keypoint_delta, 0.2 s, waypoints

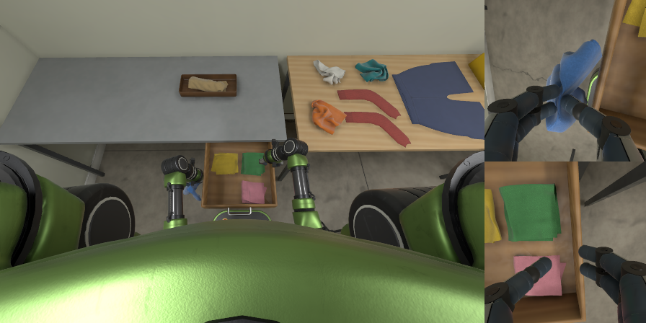R 144 850 319, 4 99 11, 100 -4 2, 31, tips 0 -25 146, 12 24 147, -12 24 146. L -251 863 223, -30 96 -2, 95 30 2, 2, tips 0 3 145, 12 -14 146, -12 -17 146. Base. Head 0 69. Camera 1712, 0 93 36, 100 0 0

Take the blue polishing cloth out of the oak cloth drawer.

R500500501495501499504500499t500500500i500500500m500499500 L536525499484496502493497502t500494497i500505498m500505498 B500500500 E501500
